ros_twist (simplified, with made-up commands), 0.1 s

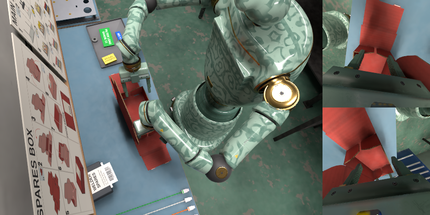R 506 -11 94, -6 44 -89, -99 12 12, 84. L 516 163 73, 1 1 -100, 99 11 1, 66. Base. Camera 649 414 993, -22 -34 -92, -94 31 11

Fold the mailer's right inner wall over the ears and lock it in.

right_twist: {linear: {x: 0.010, y: -0.095, z: 0.000}, angular: {x: -0.24, y: 0.13, z: -0.66}}
right_gripper: {position: 0.080}
left_twist: {linear: {x: 0.002, y: 0.005, z: -0.014}, angular: {x: 0.00, y: 0.00, z: 0.00}}
left_gripper: {position: 0.066}
cmd_vel: {linear: {x: 0.000, y: 0.000}, angular: {z: 0.00}}
